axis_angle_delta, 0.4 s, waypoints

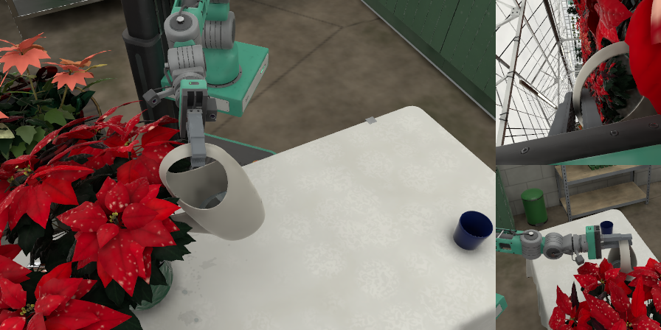R 324 -684 514, 48 -88 1, -13 -8 -99, 12. Camera 599 -1176 1163, -22 60 -77, 94 34 -1

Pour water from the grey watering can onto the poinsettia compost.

position: 3.3 1.8 -1.9; rotation: -0.39 0.92 0.04 2.8; gripper: 0.0
